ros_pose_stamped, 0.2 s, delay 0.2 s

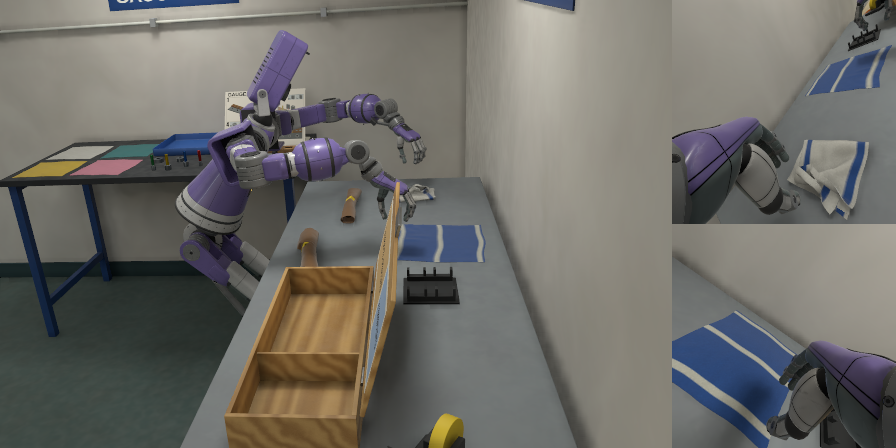R 569 -422 983, 0 0 -100, 100 -4 0, 46, tips 15 16 124, 21 77 126, 4 78 125, -13 78 122. L 617 155 981, 9 -9 -99, -77 63 -13, 41, tips 15 -19 124, 21 -74 125, 4 -74 125, -12 -75 122. Base. Camera 610 -2105 1628, -12 92 -37, 99 10 -6
right_pose: {position: {x: 0.5689, y: -0.4218, z: 0.9831}, orientation: {x: -0.721, y: -0.693, z: 0.001, w: 0.001}}
right_gripper: {position: 0.0461}
right_thumb: {thumb_x: 0.0149, thumb_y: 0.0164, thumb_z: 0.1244}
right_index: {index_x: 0.0208, index_y: 0.0773, index_z: 0.1256}
right_middle: {middle_x: 0.0037, middle_y: 0.0777, middle_z: 0.1253}
right_ring: {ring_x: -0.0128, ring_y: 0.0778, ring_z: 0.1217}
left_pose: {position: {x: 0.6165, y: 0.1549, z: 0.9814}, orientation: {x: -0.427, y: 0.902, z: -0.061, w: 0.020}}
left_gripper: {position: 0.0407}
left_thumb: {thumb_x: 0.0148, thumb_y: -0.0187, thumb_z: 0.1243}
left_index: {index_x: 0.0211, index_y: -0.0745, index_z: 0.1249}
left_middle: {middle_x: 0.0040, middle_y: -0.0744, middle_z: 0.1250}
left_ring: {ring_x: -0.0124, ring_y: -0.0747, ring_z: 0.1218}
base: {forward: 0.0000, left: 0.0000, turn_left: 0.000}

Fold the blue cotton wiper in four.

right_pose: {position: {x: 0.5691, y: -0.4314, z: 0.9830}, orientation: {x: -0.724, y: -0.690, z: 0.001, w: 0.001}}
right_gripper: {position: 0.0462}
right_thumb: {thumb_x: 0.0150, thumb_y: 0.0162, thumb_z: 0.1244}
right_index: {index_x: 0.0208, index_y: 0.0774, index_z: 0.1256}
right_middle: {middle_x: 0.0037, middle_y: 0.0778, middle_z: 0.1253}
left_pose: {position: {x: 0.6146, y: 0.1497, z: 0.9870}, orientation: {x: -0.513, y: 0.857, z: -0.046, w: 0.013}}
left_thumb: {thumb_x: 0.0149, thumb_y: -0.0184, thumb_z: 0.1240}
left_index: {index_x: 0.0211, index_y: -0.0743, index_z: 0.1249}
left_middle: {middle_x: 0.0041, middle_y: -0.0745, middle_z: 0.1249}
left_ring: {ring_x: -0.0125, ring_y: -0.0742, ring_z: 0.1218}
